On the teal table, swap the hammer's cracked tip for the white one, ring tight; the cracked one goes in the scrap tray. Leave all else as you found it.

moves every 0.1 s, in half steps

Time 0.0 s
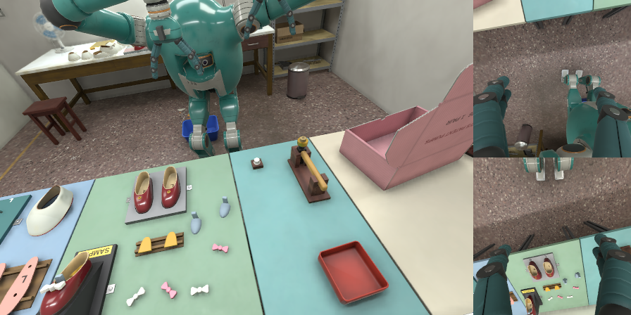C544 R448559417501600499600499497126t500425646i512574647m488574647e375515430 L522547445500600500400500503126t500575645i512426647m488426647e580519480

Rt500501500i500499500m500499500 Lt500499500i500501500m500501500
R490504504t500509500i500491500m500491500 L492504498500504500500t500491500i500509500m500509500
R476508509t500512500i500488500m500488500 L478510493500512500500t500488500i500512500m500512500
R453516516t500511500i500489500m500489500 L458520488500522500500t500489500i500511500m500511500
R431524521t500508499i500490499m500490499 L439528484500532500500t500492500i500511500m500511500e476484449
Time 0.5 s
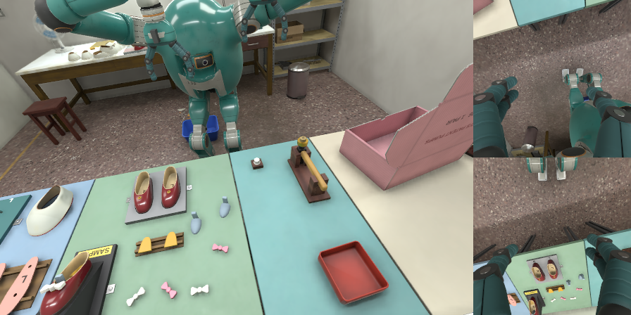C544 R442561419501600499600499497108t500437646i512562647m488562647e369516431 L518550444500600500401500512109t500564646i512438647m488438647e579517477

R413530527t500506500i500489500m500489500 L425534479500538500500t500493500i500511500m500511500e467486431
R405534530t500506500i500489500m500489500 L417538477500542500500t500494500i500511500m500511500
R403534534t500506500i500488500m500488500 L413540477500546502500t500494500i500511500m500511500
R403534534t500507500i500489500m500489500e408516554 L413540477500546502500t500494500i500511500m500511500
R401534534502500502500t500508500i500489500m500489500e409514564 L413540477498546502500t500493500i500511500m500511500
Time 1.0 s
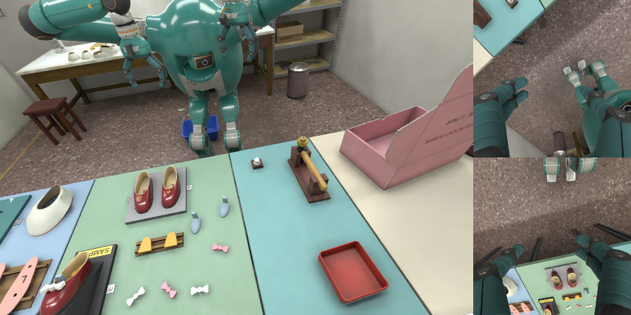C544 R418570427501600499600499497082t500446646i512545647m488545647e344521442 L496560438500600501413500549083t500554646i512454647m488454647e567513457

R401534534t500508500i500488500m500488500e411518573 L413540477498546500500t500492500i500511500m500511500
R409532530t500509500i500488500m500488500e421518575 L415540477500544500500t500491500i500510500m500510500
R417528529t500509500i500489500m500489500e431514577 L415540477500544502500t500491500i500505500m500505500
R435522521t500509500i500495500m500495500e451508564 L415540477500544502500t500491500i500504500m500504500
R455516514t500511500i500496500m500496500 L415540477498546500500t500490500
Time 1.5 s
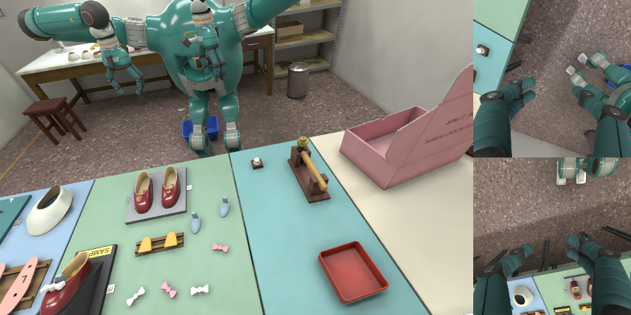C544 R393578435500600499600500497053t500461646i512530647m488530647e324525462 L471571431500600501444500583057t500540646i512466647m488466647e547514437

R476510507t500512500 L419538477498544500500t500496499i500506499m500506499
Rt500504499i500494499m500494499 L427534479500538502500t500485496i500513497m500513497
Rt500514496i500487497m500487497 L445526484500528502500t500495499i500503499m500503499
R500498500t500503500i500501500m500501500 L462518490498520502500t500500501i500496501m500496501
Rt500501501i500504501m500504501 L480510495498512500500
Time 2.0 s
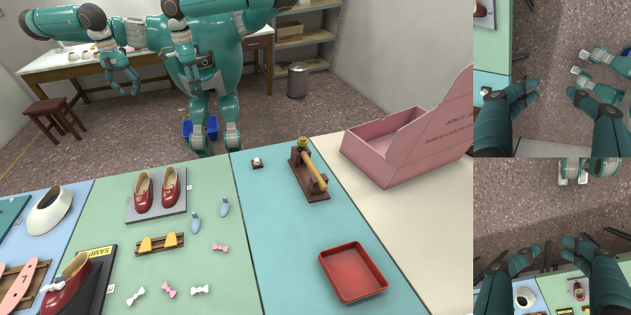C544 R391579436500600499600500497030t500474644i512521645m488521645e322525465 L456578427500600500469500595042t500531645i512472646m488472646e530519427

L492502498500504500500i500495501m500495501
L500500500
Ri500501500m500501500 Le504492504
hold
hold
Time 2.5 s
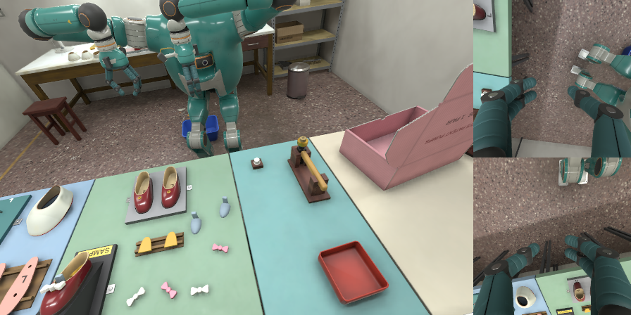C544 R391579436500600499600500497039t500471646i512528647m488528647e322525465 L455579427500600500471500596049t500533646i512467647m488467647e529518427

hold
B503500503
B511501512
B522503524
R502502494502500500500 B534505535
B544506545
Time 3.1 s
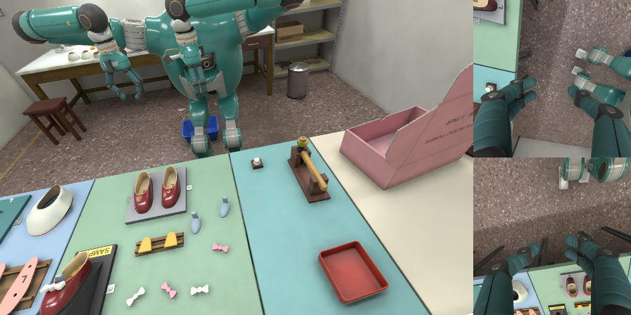C544 R398579424500600499600500503039t500471646i512528647m488528647e327525448 L462579419500600500465500594049t500534646i512467647m488467647e536518424

B552507554
B558509562
B562510566
B565511568
B566511569
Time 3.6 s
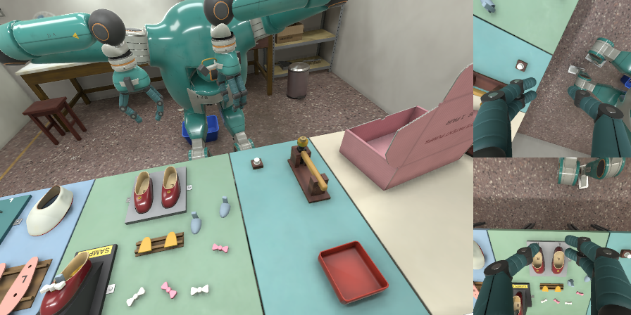C544 R429579383500600500597500526039t500471646i512528647m488528647e354525391 L492579393500600500444500583049t500534646i512467647m488467647e563518415

B564511568
B561510565
B556509560
B548507552
B540506542
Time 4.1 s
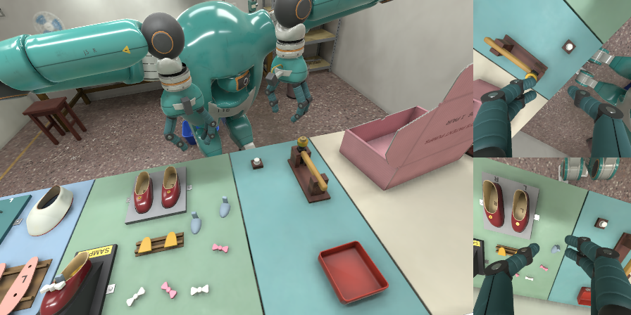C544 R469580351500600500588500548039t500471646i512528647m488528647e394525341 L528579375500600500427500568049t500534646i512467647m488467647e592518413

B531504532
B519502520
B508501509
hold
hold
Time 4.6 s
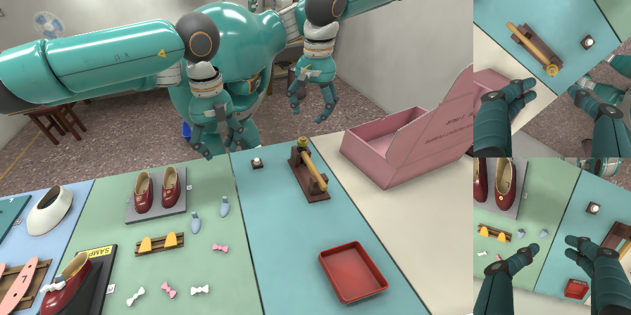C544 R481579344500600500584500554039t500471646i512528647m488528647e408525329 L539579372500600500422500563049t500534646i512467647m488467647e600518414

hold
hold
hold
hold
L498518498t500498500i500502500m500502500
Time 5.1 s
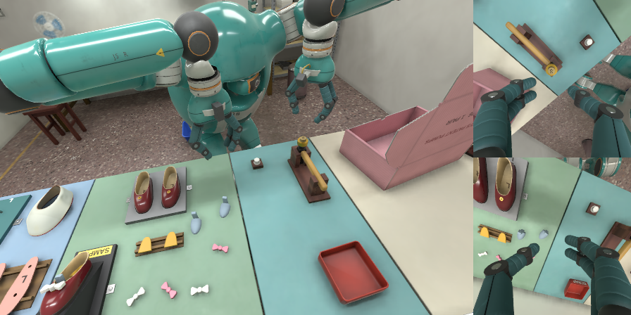C544 R481579344500600500584500554039t500471646i512528647m488528647e408525329 L539579372500600500422500563049t500534646i512467647m488467647e600518414

L496538494t500495499i500503499m500503499
L494558490t500498500i500502500m500502500
L492568490
L494564494t500501500
L498552496
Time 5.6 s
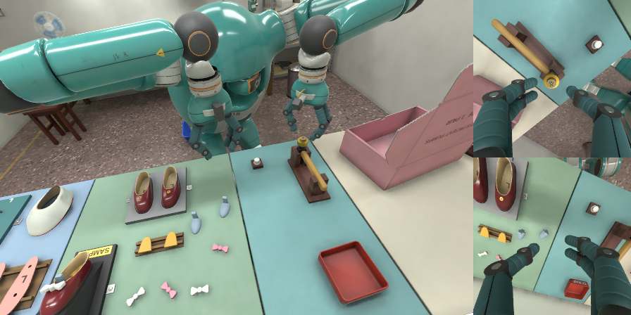C544 R481579344500600500584500554039t500471646i512528647m488528647e408525329 L538593370500600500422500563045t500531646i512469647m488469647e600526409

L500542498e498518492
L500532498e500510496
L500518500
hold
hold
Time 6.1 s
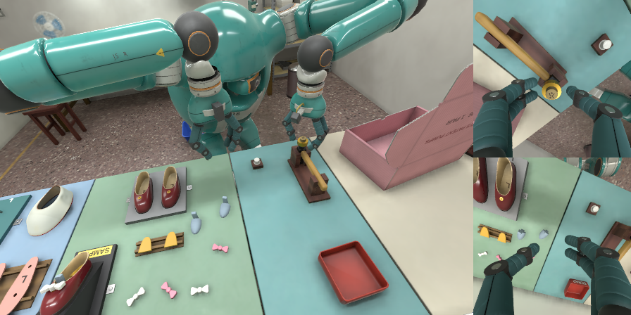C544 R481579344500600500584500554039t500471646i512528647m488528647e408525329 L537600370500600500422500563045t500531645i512469647m488469647e600529408

hold
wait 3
L500498500500538500500
L498498500500576500500
L500500502500590500500
L500500502500590498500e502504500
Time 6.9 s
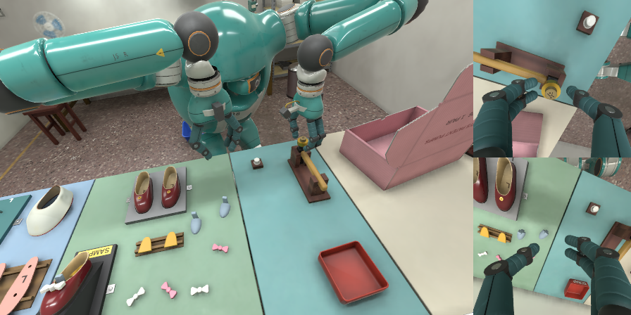C544 R481579344500600500584500554039t500471646i512528647m488528647e408525329 L537600370500600500464500593045t500531645i512469647m488469647e600531408

L502500500498592500500
L500500500500594500500
L502500500500592500500e500504500
L502500498500592498500
L502500498500592498500
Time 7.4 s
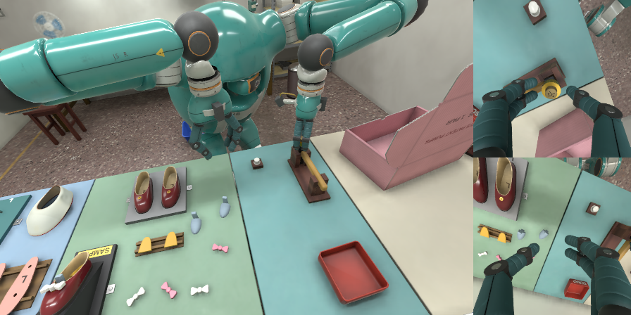C544 R481579344500600500584500554039t500471646i512528647m488528647e408525329 L538600370500600500547500588045t500531645i512469647m488469647e601532408

L500500500500586500500
L500500500500554500500
hold
L500500500
L500500500500500500500
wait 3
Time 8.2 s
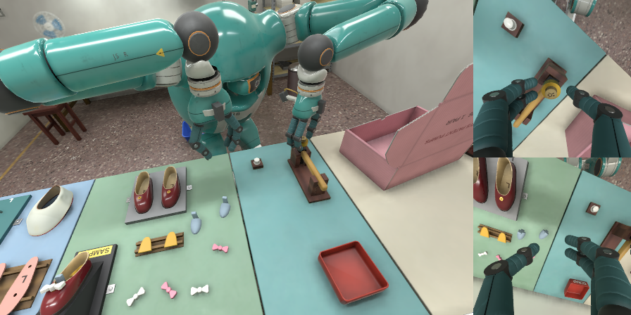C544 R481579344500600500584500554039t500471646i512528647m488528647e408525329 L538600370500600500573500569045t500531645i512469647m488469647e601534408

L502500500500510500500t500492500i500509500m500509500
L502500500502520500500t500488500i500512500m500512500
L502500500502516500500t500488500i500512500m500512500
L500500500500506500500t500495499i500504499m500504499
Lt500486494i500511496m500511496
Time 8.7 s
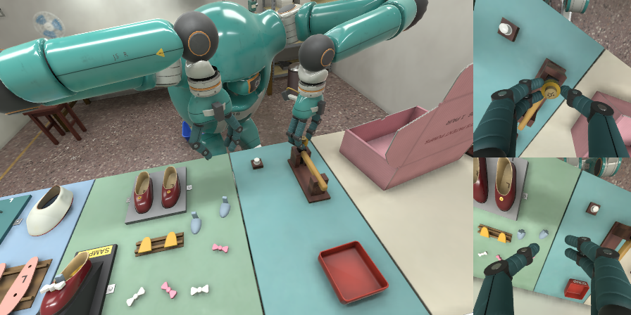C544 R481579344500600500584500554039t500471646i512528647m488528647e408525329 L538600370500600500579500561024t500521646i512479647m488480647e601535408

Lt500477488i500519492m500518492
Lt500472486i500523491m500522491
Lt500471484i500525489m500524490
Li500526489m500524490
L500500500500492500500
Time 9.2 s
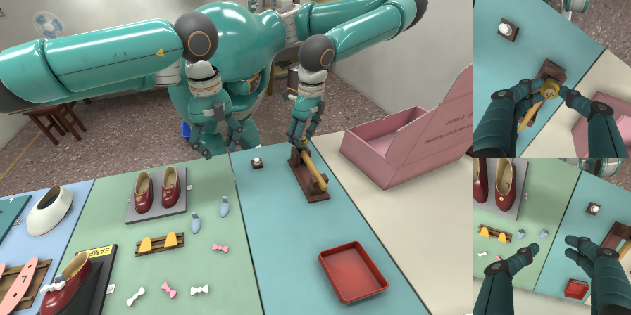C544 R481579344500600500584500554039t500471646i512528647m488528647e408525329 L538600370500600500579500561019t500517644i512481646m488482645e601535408

L500500500500452500500e500490502
L500498502500410500500
L500498502500390500500
L498500502500384500500e500488502
L498500500500384500500
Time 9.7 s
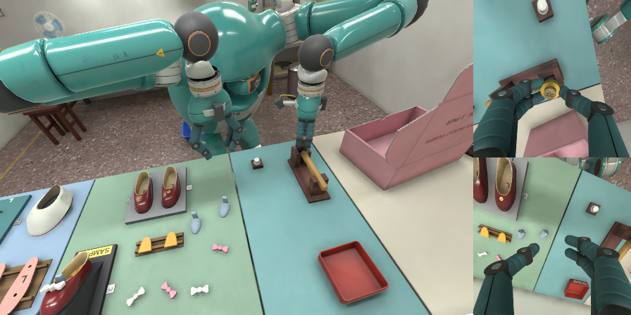C544 R481579344500600500584500554039t500471646i512528647m488528647e408525329 L538600370500600500515500599019t500517644i512481646m488482645e601532408

L498498498500386500500e496484500
L498498498500386502500
L498498498500384502500
L498500498500384500500e494486498
L498500498500384500500
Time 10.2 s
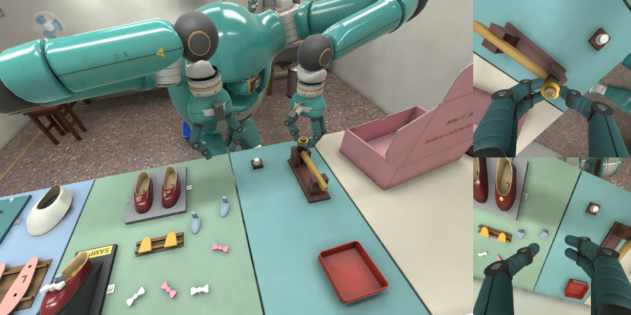C544 R481579344500600500584500554039t500471646i512528647m488528647e408525329 L537600370500600500428500570019t500517644i512481646m488483645e600529408

L498498498500386500500
L500500498500386500500e496488500
L500500498500386502500
L500498498500384502500e498482504
L502498498500384500500
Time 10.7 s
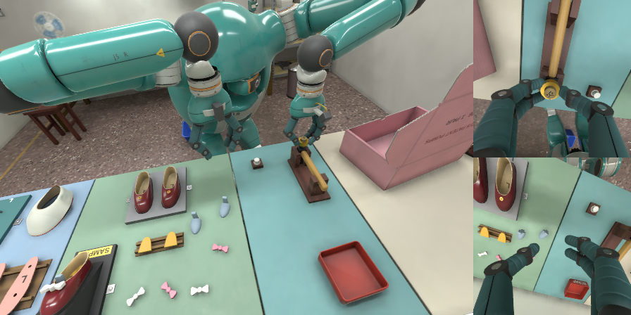C544 R481579344500600500584500554039t500471646i512528647m488528647e408525329 L537600369500600500408500462019t500517644i512481646m488482645e599526408

L500498498500386500500
L500500500500386500500e496484502
L502498500500386500500
L502498500500386500500e496480504
L502498500500386502500
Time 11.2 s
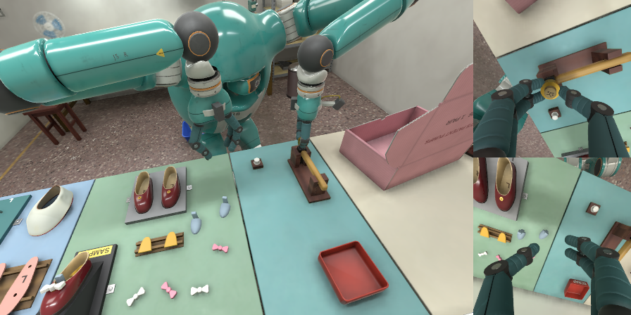C544 R481579344500600500584500554039t500471646i512528647m488528647e408525329 L538600369500600500488500401019t500517644i512481646m488483645e597521408

L502498500500386500500
L502498500500386500500e492482502
L502498500498386500500
L502498502498384500500e492478504
L502498502500386500500
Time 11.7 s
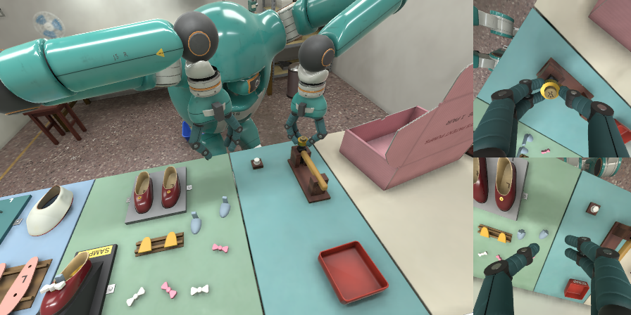C544 R481579344500600500584500554039t500471646i512528647m488528647e408525329 L538600369500600500581500441019t500517644i512481646m488482645e596517409

L500498502500386500500t500479490i500520492m500517493
L500498502500386500500t500493497i500507498m500506498e488474504
L500498502500394500500t500501500i500499500m500499500
L500498500500432500500t500502500i500498500m500498500
Lt500502500i500497500m500497500
